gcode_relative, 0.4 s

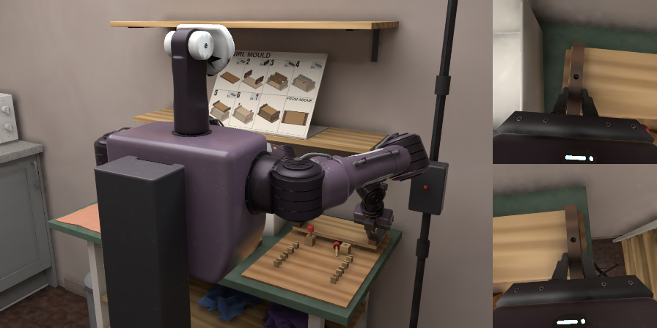R 697 -246 913, 47 -2 -88, -4 -100 0, 24. L 708 13 914, 48 -1 -88, -3 -100 -1, 24. Base. Camera -696 -537 1588, 84 46 -30, 48 -88 0

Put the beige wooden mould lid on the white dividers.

T1 G91 G1 X0.2 Y0.1 Z11.1 A0.0 B0.0 C0.0 S0.3
T2 G91 G1 X-0.2 Y0.7 Z11.2 A0.0 B0.0 C0.0 S0.0
